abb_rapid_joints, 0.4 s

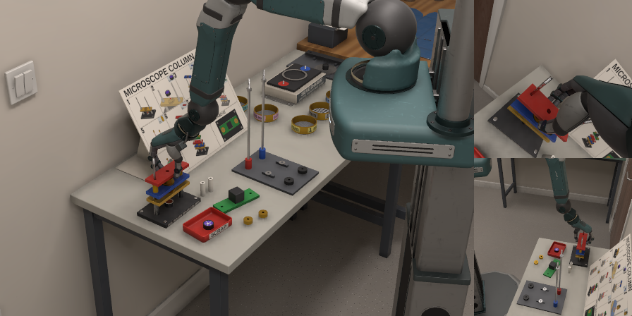R joints 28 79 89 -26 -2, 563 -250 123, -1 -2 -100, 90 -44 0, 41, tips 16 17 125, 24 73 126, 7 73 126. Torso joints 922. Base. Camera 172 1423 1220, 10 -84 -53, -99 -12 0
MoveAbsJ [27.9,79.3,89.1,-25.5,-2.4], vmax, fine, tool0;
g_MoveTo 40.9;
Set_thumb [15.6,17.0,124.6];
Set_index [24.2,73.2,125.9];
Set_middle [6.8,72.5,125.9];
Set_torso [922.0];
Set_base [0.0,0.0,0.0];

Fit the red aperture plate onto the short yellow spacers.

MoveAbsJ [27.9,75.0,92.9,-25.0,-2.5], vmax, fine, tool0;
g_MoveTo 55.3;
Set_thumb [15.4,11.9,124.4];
Set_index [24.2,82.2,125.8];
Set_middle [6.9,80.9,125.7];
